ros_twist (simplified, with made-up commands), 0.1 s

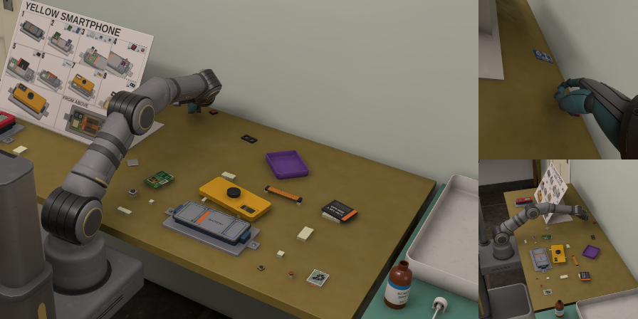R 681 92 7, 9 8 -99, 78 61 12, 0, tips 28 66 80, 24 92 101, 4 33 53. Base. Camera -825 -854 991, 75 40 -53, 50 -87 6

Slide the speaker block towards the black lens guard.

twist: {linear: {x: 0.009, y: -0.017, z: 0.042}, angular: {x: -0.04, y: -0.02, z: -0.04}}
gripper: {position: 0.000}
thumb: {thumb_x: 0.000, thumb_y: 0.000, thumb_z: 0.000}
index: {index_x: 0.000, index_y: 0.000, index_z: 0.000}
middle: {middle_x: 0.000, middle_y: 0.000, middle_z: 0.000}
cmd_vel: {linear: {x: 0.000, y: 0.000}, angular: {z: 0.00}}
